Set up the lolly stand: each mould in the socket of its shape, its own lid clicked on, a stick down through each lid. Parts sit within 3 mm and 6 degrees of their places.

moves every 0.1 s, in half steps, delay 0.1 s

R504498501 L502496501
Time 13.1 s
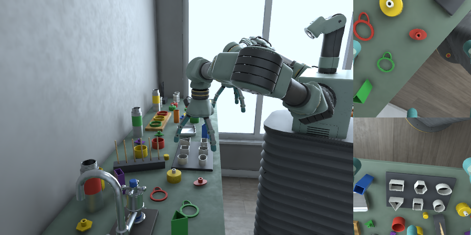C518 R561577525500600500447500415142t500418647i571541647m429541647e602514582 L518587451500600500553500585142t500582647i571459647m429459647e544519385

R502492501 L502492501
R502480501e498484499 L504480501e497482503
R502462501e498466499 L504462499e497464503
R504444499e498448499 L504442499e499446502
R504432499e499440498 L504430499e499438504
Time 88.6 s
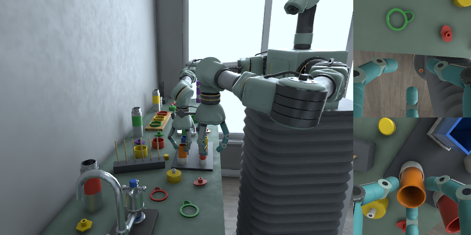C518 R504614497500600500600500496042t500470646i525514646m476514647e523539563 L523586429500600500455500589046t500531646i527484646m473484646e560533370

R440458583t500504499i495497499m506497499
R426474598t500502500i498499500m503498500
R420490608t500501500i499499500m502499500
R419494610t500505499i495497498m505497498
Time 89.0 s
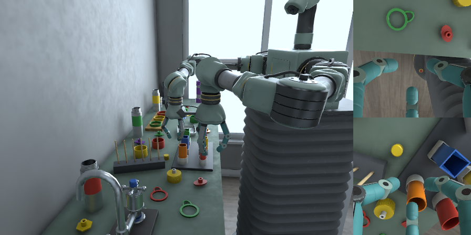C518 R495606508500600500600500496038t500472646i523513646m477513646e525533571 L524586429500600500455500589046t500531646i527484646m473484646e560533370

R424496613t500500501i499500500m501499500
R431498617t500503499i495497498m505497498
R441498622t500498501i502501501m498501501
R450498626t500501500
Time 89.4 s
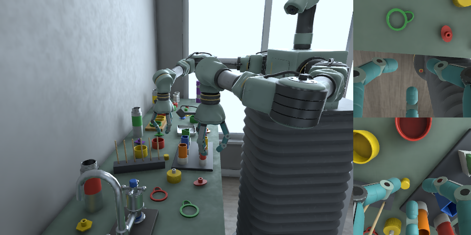C518 R481606527500600500600500496034t500474646i521512645m479512646e527532579 L523586429500600500455500589046t500531646i527484646m473484646e560533370

R461496629t500500501
R471498633
R481498634
R488500636
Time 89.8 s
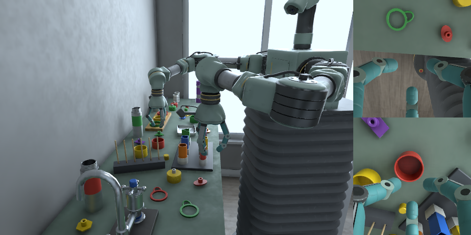C518 R473606548500600500600500496035t500474647i522513646m478512646e531532588 L523586429500600500455500589046t500531646i527484646m473484646e560533370

R492508635
R495522630
R497546615
R499566594
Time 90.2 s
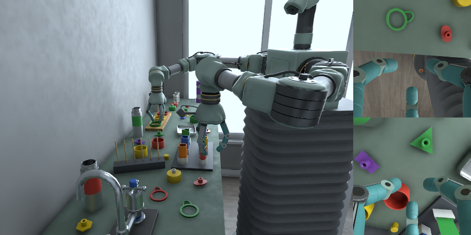C518 R471608571500600500600500496036t500474647i523513646m478513646e536533598 L524586430500600500455500589046t500531646i527484646m473484646e560533370

R501572562
R501564533
R501540512
hold
